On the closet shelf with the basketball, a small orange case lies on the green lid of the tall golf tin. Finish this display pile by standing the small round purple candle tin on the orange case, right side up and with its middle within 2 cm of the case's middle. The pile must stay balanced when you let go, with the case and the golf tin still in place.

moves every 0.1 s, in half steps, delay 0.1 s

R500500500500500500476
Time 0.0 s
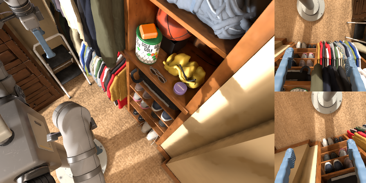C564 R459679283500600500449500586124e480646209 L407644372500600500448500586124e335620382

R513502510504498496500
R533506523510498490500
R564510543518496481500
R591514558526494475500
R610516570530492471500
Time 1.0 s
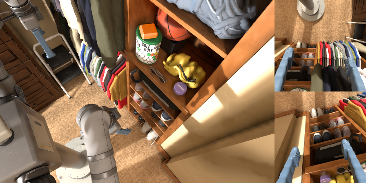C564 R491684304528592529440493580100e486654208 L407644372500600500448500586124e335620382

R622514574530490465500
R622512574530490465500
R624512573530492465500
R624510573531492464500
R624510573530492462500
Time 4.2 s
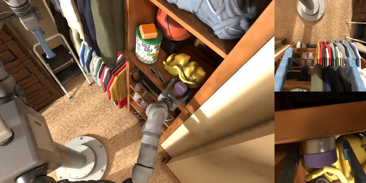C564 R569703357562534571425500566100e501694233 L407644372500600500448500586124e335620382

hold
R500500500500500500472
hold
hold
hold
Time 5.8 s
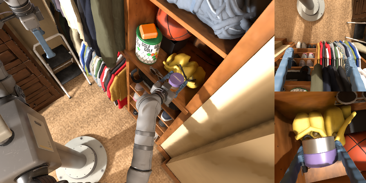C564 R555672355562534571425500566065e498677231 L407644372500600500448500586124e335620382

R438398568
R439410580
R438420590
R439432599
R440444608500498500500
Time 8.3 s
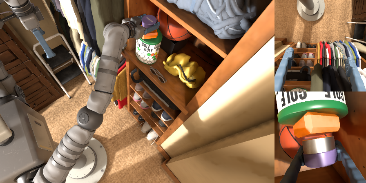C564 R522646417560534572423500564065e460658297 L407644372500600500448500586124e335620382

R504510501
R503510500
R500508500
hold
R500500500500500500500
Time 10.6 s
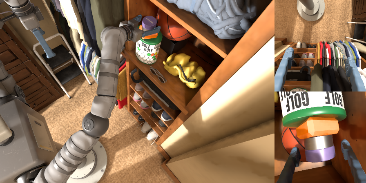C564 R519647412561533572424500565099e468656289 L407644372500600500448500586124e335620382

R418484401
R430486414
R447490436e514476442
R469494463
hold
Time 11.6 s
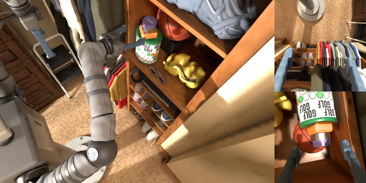C564 R501643391561534572424500564099e476646266 L407644372500600500448500586124e335620382

hold
hold
hold
hold
hold
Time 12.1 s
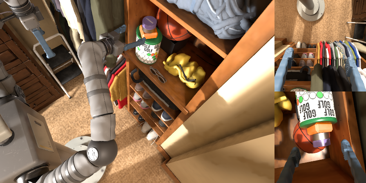C564 R501643391561534572424500564099e476646266 L407644372500600500448500586124e335620382

done
